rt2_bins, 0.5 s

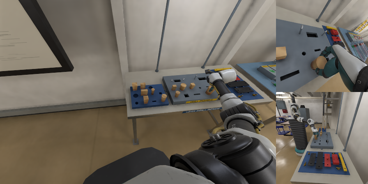R 355 -781 76, -2 1 -100, 47 -88 -1, 41, tips 16 18 124, 23 74 125, 7 74 125, -10 43 56, -22 42 51. Base. Head -23 49. Camera 62 -38 672, 61 -25 -75, -39 -92 0

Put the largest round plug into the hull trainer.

0 127 128 120 128 128 128 186 128 128 128 128 128 128 128 128 128 128 128 128 128 128 128 128 128 128 128 128
